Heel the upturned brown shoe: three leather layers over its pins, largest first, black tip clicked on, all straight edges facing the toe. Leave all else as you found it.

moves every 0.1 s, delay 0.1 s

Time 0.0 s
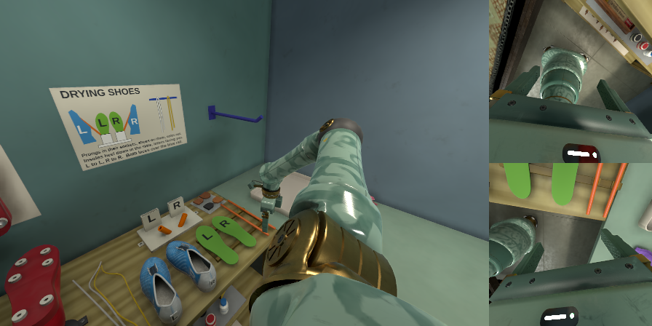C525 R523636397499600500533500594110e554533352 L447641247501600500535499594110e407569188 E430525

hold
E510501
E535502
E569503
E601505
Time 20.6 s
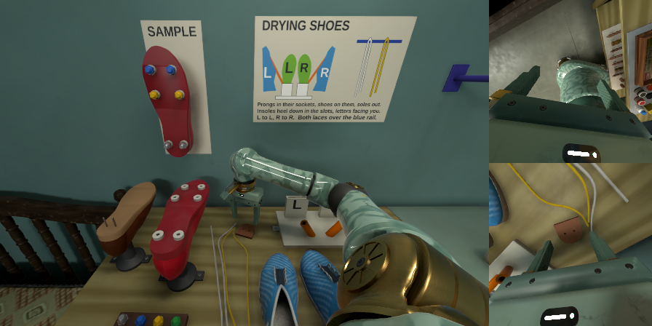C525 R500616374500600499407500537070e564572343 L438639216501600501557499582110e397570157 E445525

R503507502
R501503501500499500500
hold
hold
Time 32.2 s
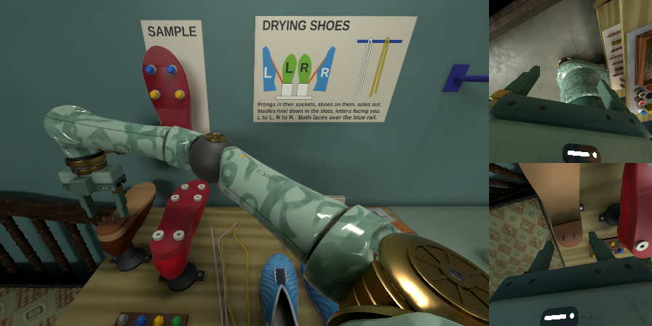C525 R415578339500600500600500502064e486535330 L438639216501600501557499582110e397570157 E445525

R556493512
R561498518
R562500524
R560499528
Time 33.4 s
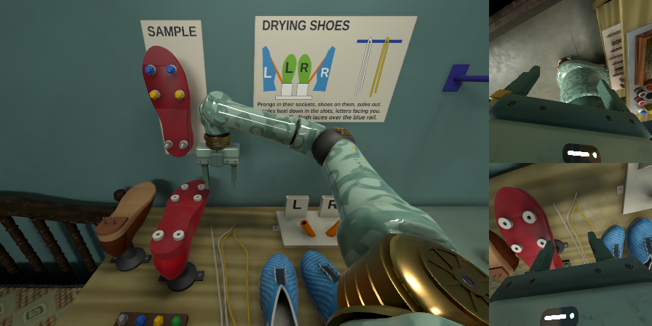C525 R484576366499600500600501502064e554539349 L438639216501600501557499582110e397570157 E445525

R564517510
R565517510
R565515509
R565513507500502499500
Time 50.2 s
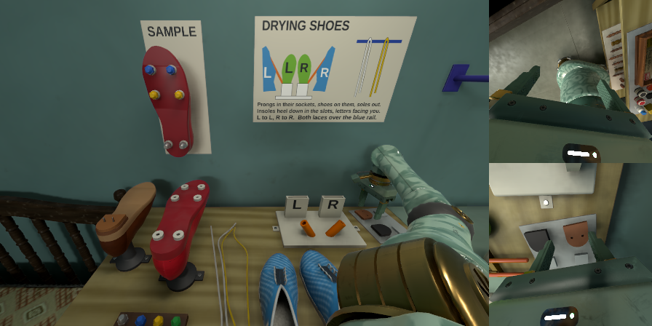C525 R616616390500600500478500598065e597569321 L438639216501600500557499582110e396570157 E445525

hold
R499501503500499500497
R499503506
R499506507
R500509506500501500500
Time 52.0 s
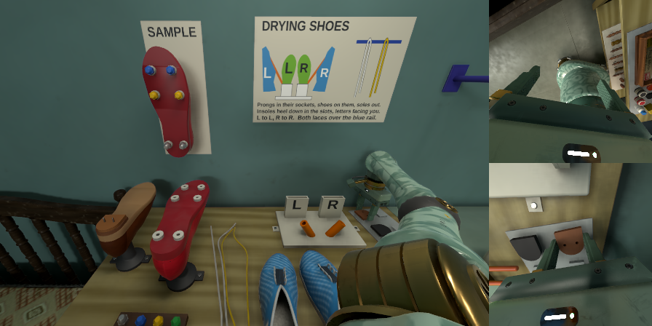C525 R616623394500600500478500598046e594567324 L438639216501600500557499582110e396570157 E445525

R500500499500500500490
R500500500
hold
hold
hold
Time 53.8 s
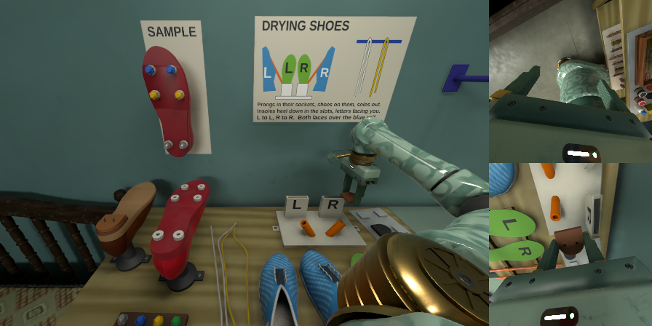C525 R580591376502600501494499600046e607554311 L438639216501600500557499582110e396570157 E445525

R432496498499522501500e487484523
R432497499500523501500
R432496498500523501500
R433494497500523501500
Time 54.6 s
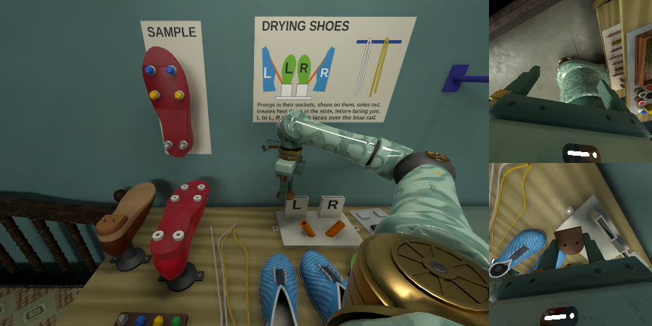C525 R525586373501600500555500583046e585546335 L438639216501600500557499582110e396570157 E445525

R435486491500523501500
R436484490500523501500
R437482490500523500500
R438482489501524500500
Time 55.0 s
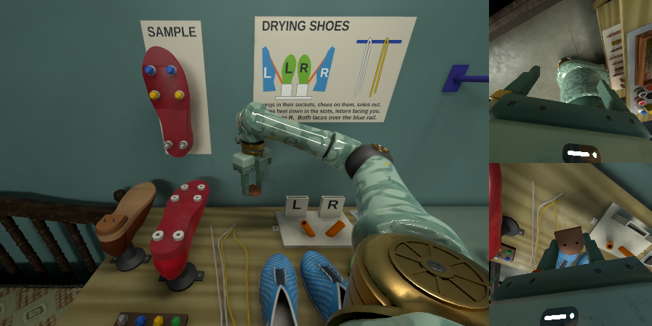C525 R498580369501600499579500561046e564546347 L438639216501600500557499582110e396570157 E445525

R437483487501524501500
R438486484501523501500
R438489480500523501500
R439493477500523501500
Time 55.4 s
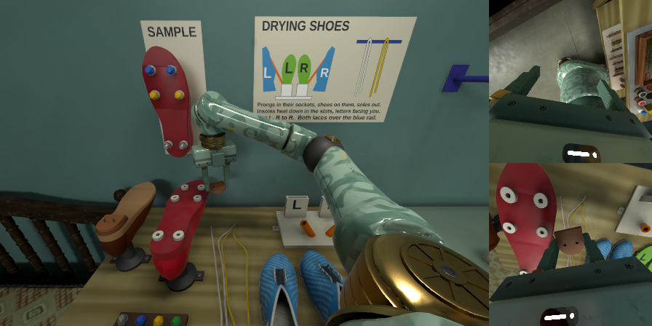C525 R476575363501600500593499536046e546543351 L438639216501600500557499582110e397570157 E445525

R440496473501521501500
R441499472501517501500
R441500470500513501500
R442502471500509501500
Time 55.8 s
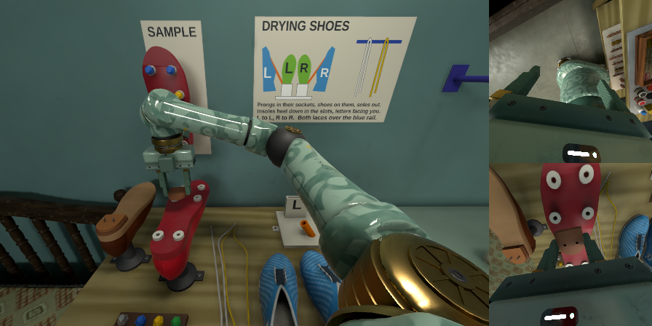C525 R448574350501600499600499507046e518537347 L438639216501600500557499582110e397570157 E445525

R442504474500505501500
R443507478
R449510485501501501500
R456512492
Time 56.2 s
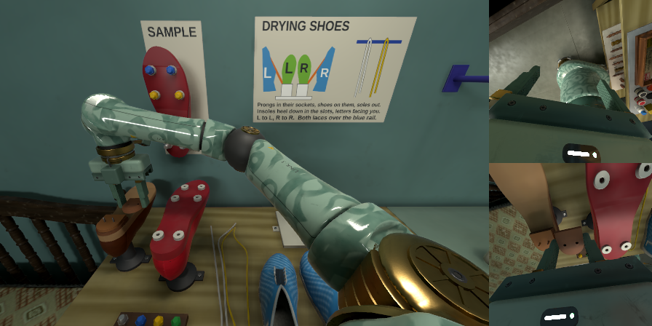C525 R427576341501600499600499503046e501536340 L438639216501600500557499582110e397570157 E445525

R467511497
R476508499500500501500
R487505501
R494503501
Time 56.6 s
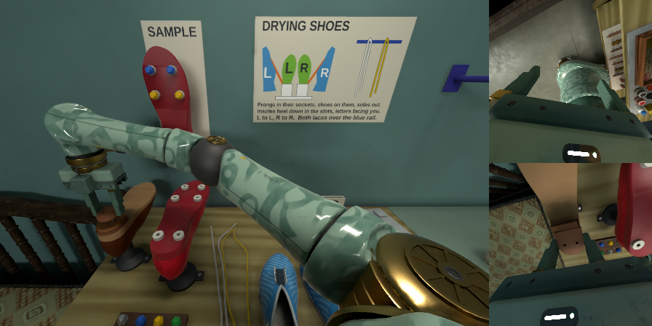C525 R414580339501600499600499502046e484538328 L438639216501600500557499582110e397570157 E445525

hold
hold
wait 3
R500501500
R500503500
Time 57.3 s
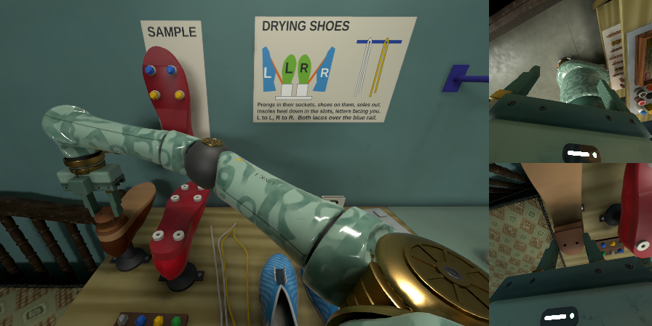C525 R413580339500600500600500502046e484538328 L438639216501600501557499582110e397570157 E445525

R500503500
R501502500
R501502500
R501504500
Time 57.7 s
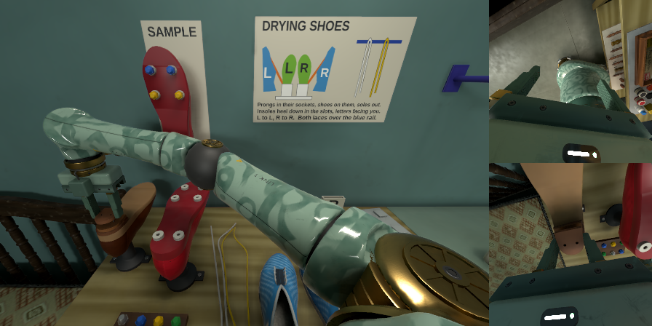C525 R413581340500600500600500502046e484539328 L438639216501600501557499582110e397570157 E445525

R500505500
R500505500
R500504499
R501504499
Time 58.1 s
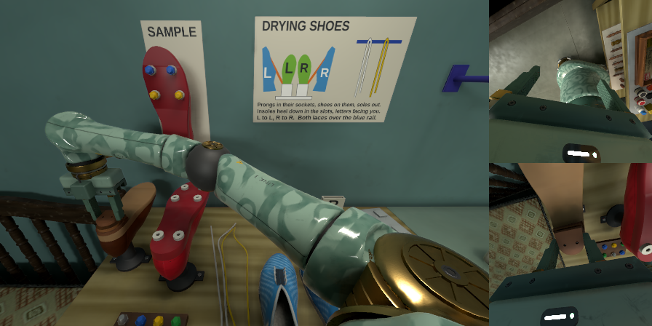C525 R413584340500600500600500502046e484540328 L438639216501600501557499582110e397570157 E445525

R501504500
R501504500
R501503500
hold
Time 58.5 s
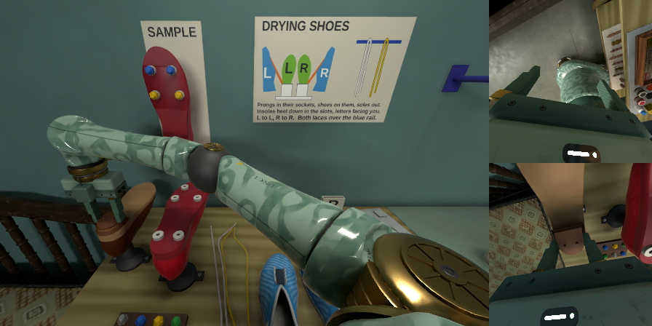C525 R413585340500600500600500502046e484541329 L438639216501600501557499582110e396570157 E445525

hold
R501501500500500499513
R501500500
R500499500
hold
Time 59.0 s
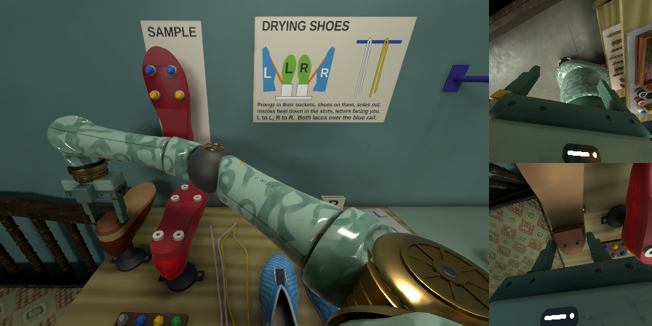C525 R413585340500600500600500502059e484541329 L438639216501600500557499582110e397570157 E445525

hold
hold
hold
R501493499
R502485499
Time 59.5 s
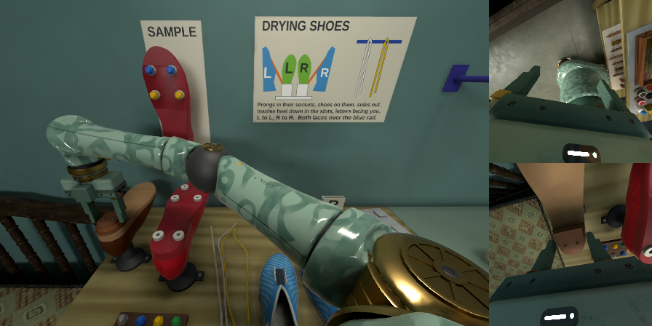C525 R413585340500600500600500502059e484541328 L438639216501600501557499582110e397570157 E445525

R509475500
R520472502
R538479505
R553491509500499500500
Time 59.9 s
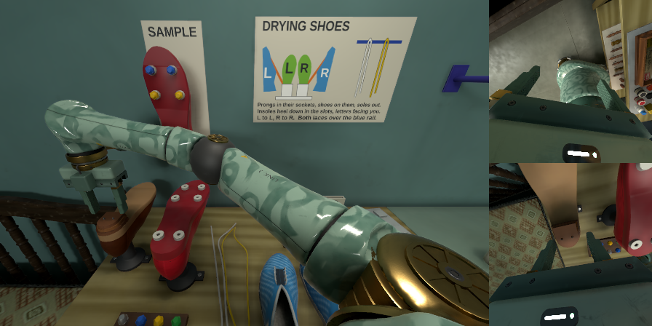C525 R418575340500600500600500502059e492535334 L438639216501600501557499582110e397570157 E445525

R562498517499495500500e560506537
R563499523499492499500
R563499527499488499500
R562498529499484499500
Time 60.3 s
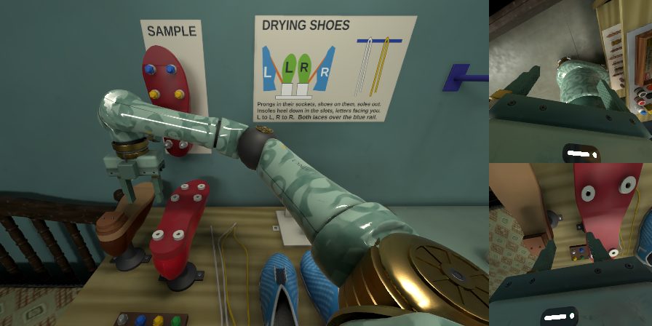C525 R443573348500600501599500510059e517537347 L438639215501600501557499582110e397570157 E445525

R562499529499481499500
R562501529499479499500
R563504526500478499500
R564507523500477499500
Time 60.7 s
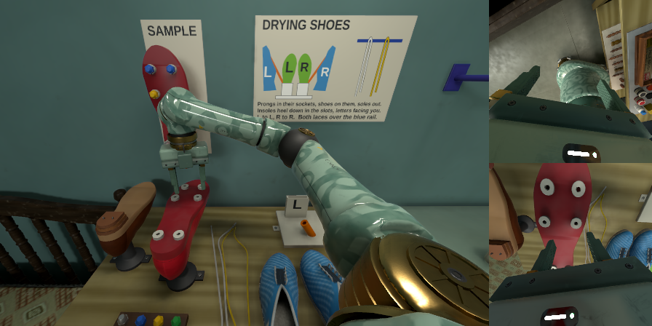C525 R465573359500600500594500533059e534539350 L438639216501600501557499582110e397570157 E445525

R565511519500477499500
R566515515499477499500
R566517512499477499500
R566517511500477499500
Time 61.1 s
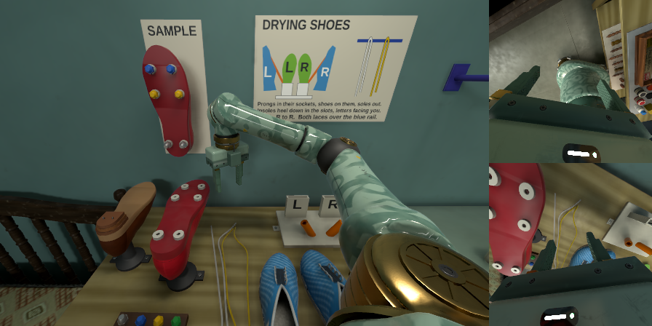C525 R494578368500600500576500565059e564546347 L438639215501600501557499582110e397570157 E445525

R566517510500478499500
R566515509499478499500
R566513508499478500500
R566511506500477500500
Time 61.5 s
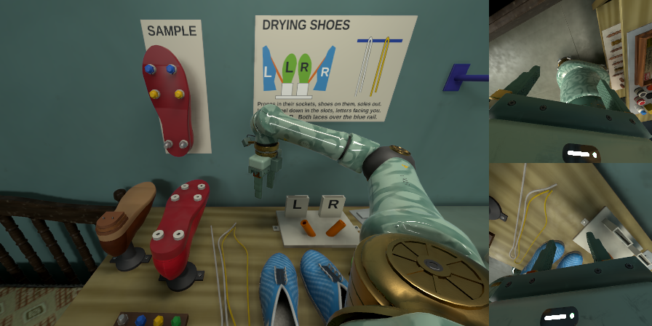C525 R521585372500600500552500586059e585545336 L438639216501600501557499582110e396570157 E445525

R567509505500477500500
R567508503500477499500
R566506502500478500500
R566504501500478500500
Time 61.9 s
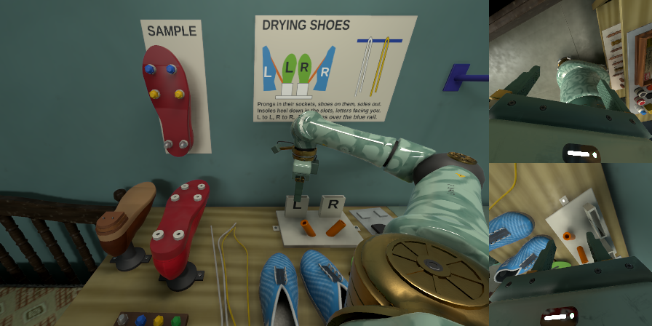C525 R545588375500600500526500597059e597544325 L438639216501600501557499582110e396570157 E445525

R567503501500479500500
R568503501500480499500e516514475
R567504500500484499500e513518477
R566506499500488499500e510515481
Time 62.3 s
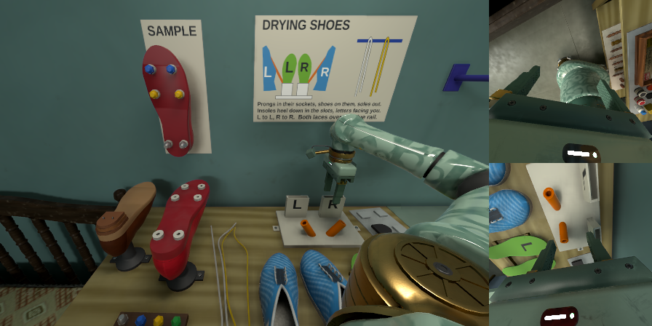C525 R573590376500600500496500600059e606548312 L438639216501600501557499582110e396570157 E445525

R565510498500493499500e507517484
R564516496500496500500
R559525492
R552532489
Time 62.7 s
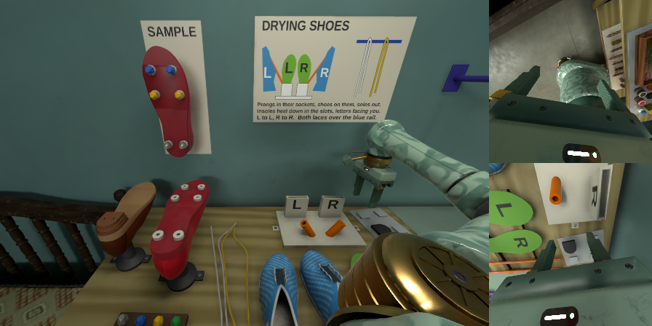C525 R600594375499600500484500599059e609555305 L438639216501600501557499582110e396570157 E445525

R541536491500500499500e499529491
R529535495e495527497
R516530501e494521501
R507522504
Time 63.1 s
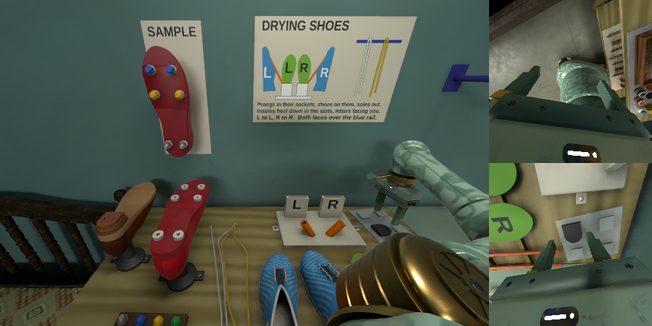C525 R619610372500600499484501599059e609568301 L438639216501600501557499582110e396570157 E445525

R502513504
R500506503
R500502501
hold
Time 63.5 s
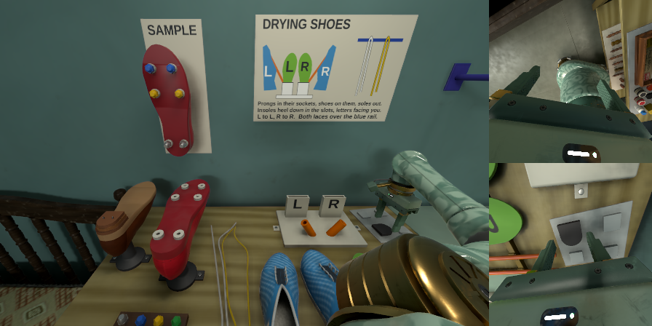C525 R620615373500600499484501599059e608569302 L438638215501600501557499582110e396570157 E445525

hold
hold
R500504500
R499509500
R499513500
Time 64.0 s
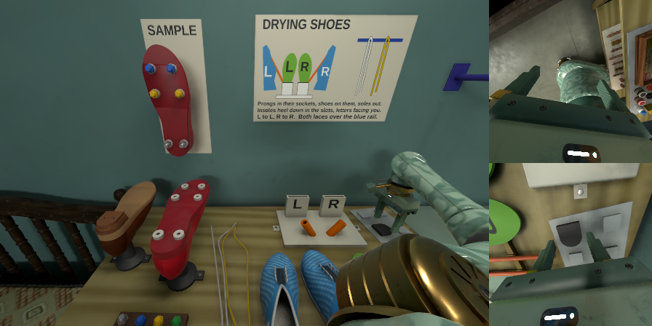C525 R620617373500600500484500599059e608570302 L438638215501600501557499582110e396570157 E445525

R499514499
R500511499
R500507500
R500503500
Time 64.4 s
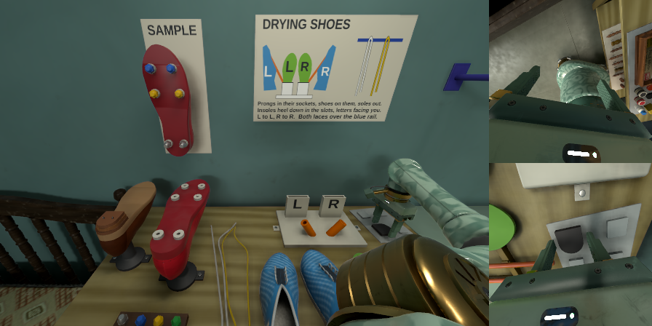C525 R620621373500600500484500599059e607572302 L438638215501600501557499582110e396570157 E445525

R500501499500499500500
hold
R500499500500500500460
R500499500500500500460
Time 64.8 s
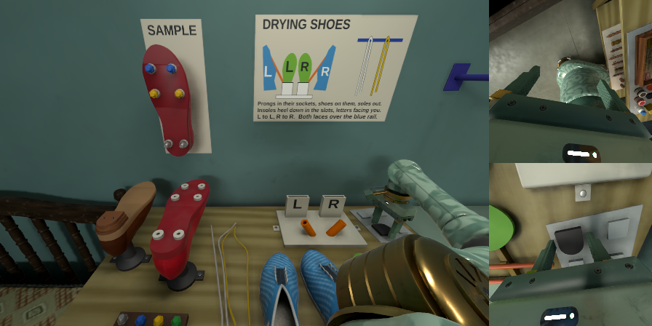C525 R620622373500600500483500599054e607573302 L438638215501600501557499582110e396570157 E445525

R501500500500500500460
R501500499500500500490
R500500500500500500490
R500500500500500500490
hold
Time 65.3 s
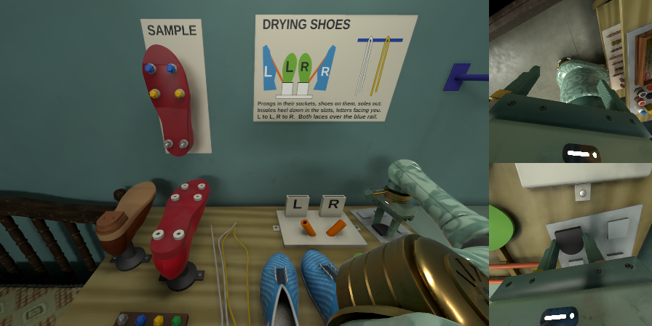C525 R620622373500600500483500599045e607572302 L438638215501600501557499582110e396570157 E445525

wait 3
R500494498e500500499
R500485496e502497497
R497471495
R492460496
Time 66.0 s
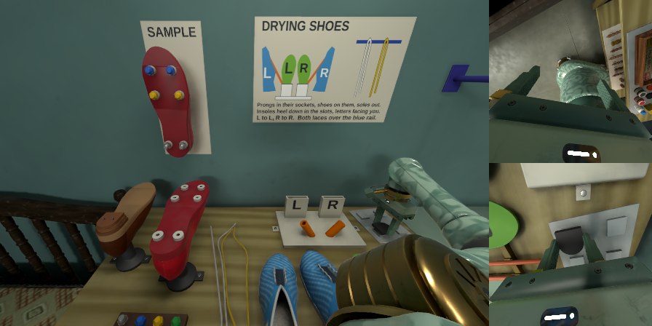C525 R619617372500600500483500599045e608571301 L438639216501600500557499582110e396570157 E445525

R479453502
R465452508e504468508
R452457512500502500500e500470514
R446466511500504500500e497474516
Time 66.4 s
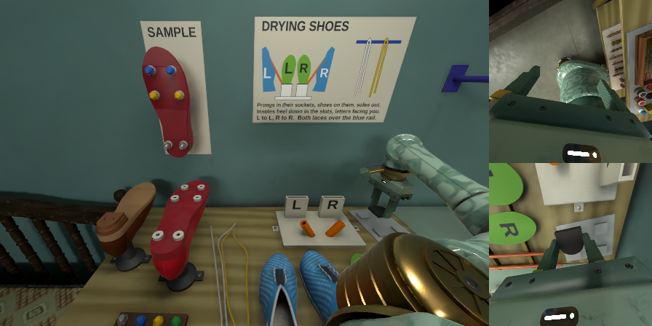C525 R606598374501600500484500599045e610559303 L438640216501600500557499582110e396571157 E445525

R440476508500507500500e495476517
R436483504500511501500e494479516
R433490502500515501500e491480520
R432494500500519501500e488482523
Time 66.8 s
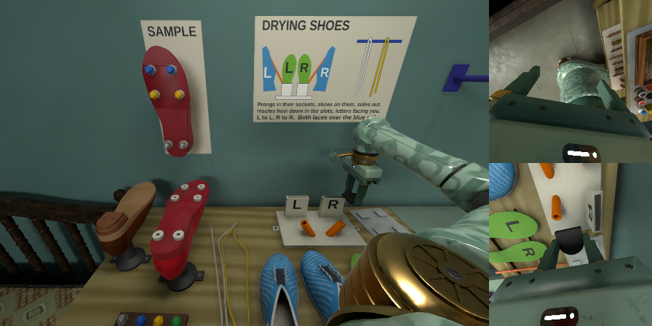C525 R580591376501600500499500600045e608550310 L438639216501600501557499582110e396570157 E445525

R432497500500521501500e485484525
R433497499500522501500e482487527
R433495499500523501500e478490530
R433494498500523501500e474494533
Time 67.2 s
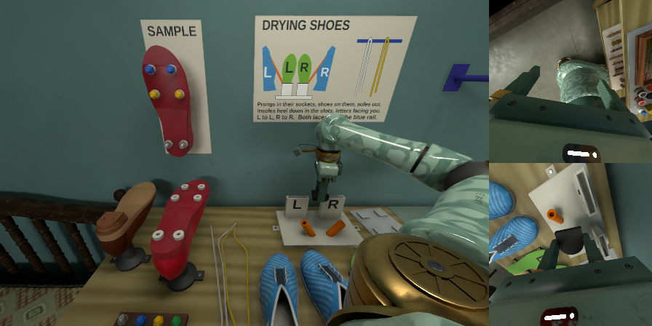C525 R553589375501600500530500596045e600543321 L438639216501600500557499582110e396570157 E445525

R433493497500522500500e470499534
R434491496501522500500
R434490494501522500500
R435487493500522501500
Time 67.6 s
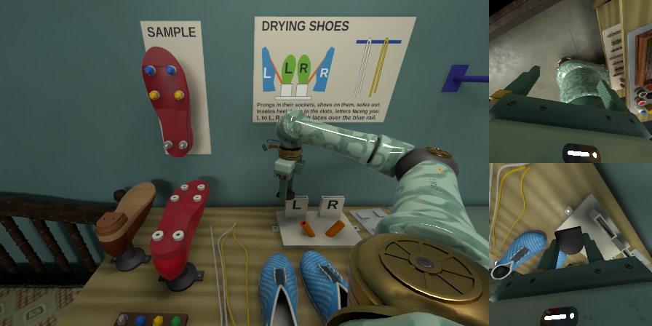C525 R525586373501600500558499582045e586544335 L438639216501600500557499582110e397570157 E445525

R436485492500523501500
R437484491500523501500
R437483490501523500500
R437482488501523500500
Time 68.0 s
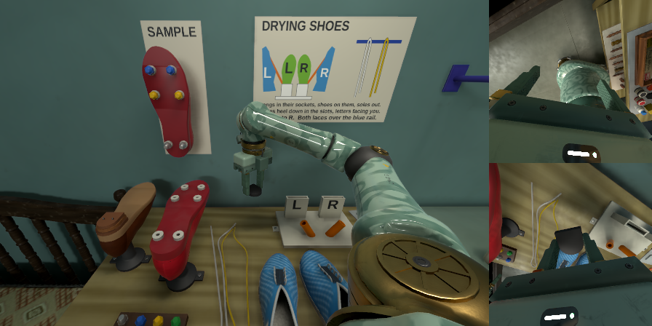C525 R502581370500600499578500562045e570547344 L438639216501600500557499582110e396570157 E445525

R437483486501523500500
R438486484500523501500e445484509
R439489481500522501500e448481504
R439492478501522501500
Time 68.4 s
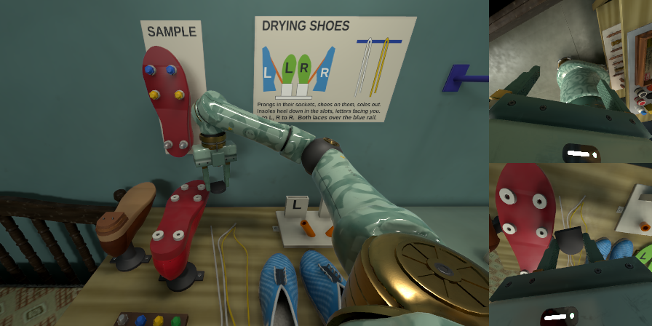C525 R473574362501600499595499530045e540542351 L438639216501600500557499582110e397570157 E445525

R440496474501520501500
R441499471500517501500
R441501470500513501500
R442502471500509501500
